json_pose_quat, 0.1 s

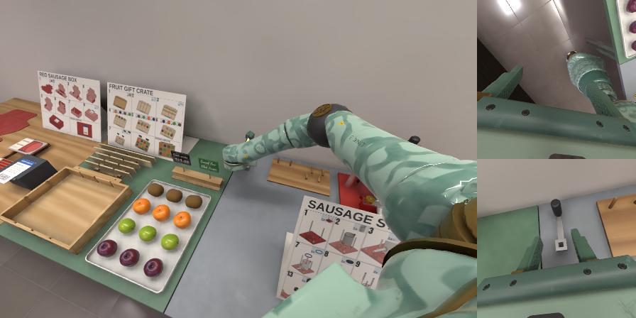R 610 -361 74, 51 -53 -67, -72 -69 0, 50. L 301 443 342, 0 0 -100, 0 -100 0, 110. Base. Camera 117 -40 627, 63 -36 -69, -49 -87 0
{"right": {"position": [0.610, -0.361, 0.074], "rotation": [0.157, 0.842, -0.358, 0.371], "gripper": 0.050}, "left": {"position": [0.301, 0.443, 0.342], "rotation": [0.002, 1.000, 0.000, 0.002], "gripper": 0.110}, "base": [0.000, 0.000, 0.000]}

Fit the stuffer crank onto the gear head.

{"right": {"position": [0.607, -0.361, 0.068], "rotation": [0.175, 0.825, -0.380, 0.381]}, "base": [0.000, 0.000, 0.001]}
